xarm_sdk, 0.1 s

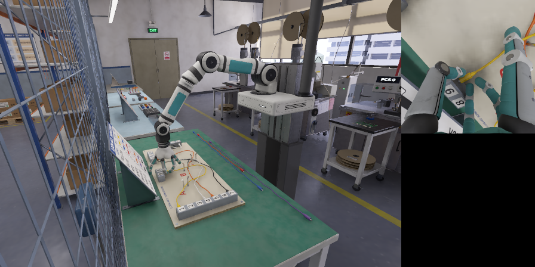R 670 -32 842, 0 0 -100, -15 99 0, 25, tips 0 -21 144, 98 -32 141, 15 16 145, -8 17 144, -85 -28 146. Base. Camera 883 987 1443, -36 -86 -36, -92 40 -4
arm.set_servo_cartesian([670.1, -31.5, 842.4, -179.9, -0.1, -171.6])
arm.set_gripper_position(134)
arm.move_thumb(0.0, -20.7, 143.7)
arm.move_index(98.2, -31.7, 141.0)
arm.move_middle(14.6, 16.2, 145.4)
arm.move_ring(-7.9, 17.1, 143.8)
arm.move_little(-84.7, -28.1, 146.4)
base.move(0.0, 0.0, 0.0)

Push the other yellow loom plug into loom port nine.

arm.set_servo_cartesian([671.5, -31.5, 842.5, -179.9, 0.0, -171.7])
arm.set_gripper_position(176)
arm.move_thumb(0.0, -18.9, 144.3)
arm.move_index(98.7, -31.8, 141.5)
arm.move_middle(15.2, 17.1, 146.0)
arm.move_ring(-20.9, 25.1, 148.8)
arm.move_little(-84.3, -28.1, 146.6)
